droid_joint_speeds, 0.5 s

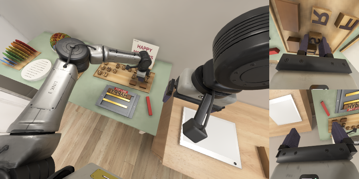R joints 117 31 -85 120 120 -94 91, 360 -79 318, 0 0 -100, 0 100 0, 94. L joints 96 21 -116 79 100 -68 -33, 600 113 29, 0 1 -100, 100 3 0, 32. Torso joints 298. Camera 220 23 568, 44 17 -88, 36 -93 0

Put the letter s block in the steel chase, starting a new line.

[0.00, 0.00, 0.00, 0.00, 0.00, 0.00, 0.00, 0.00, 0.06, 0.04, 0.03, 0.06, 0.02, -0.06, 0.02, 0.73, 0.000]
